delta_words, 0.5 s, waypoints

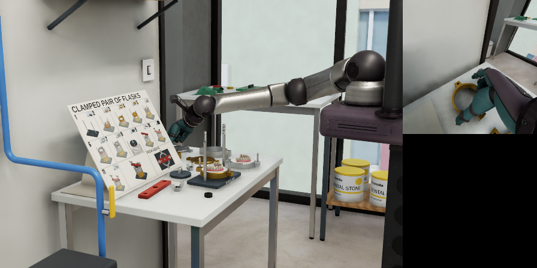R -134 435 1888, -55 83 -8, -15 -1 99, 72, tips 15 -13 123, 15 106 123, 6 43 74, -10 40 66, -22 39 59. Camera 482, 0 20 98, 100 0 0

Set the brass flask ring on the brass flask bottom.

R down 26 open 1t500500500i500500500m500500499r500500500l500500500
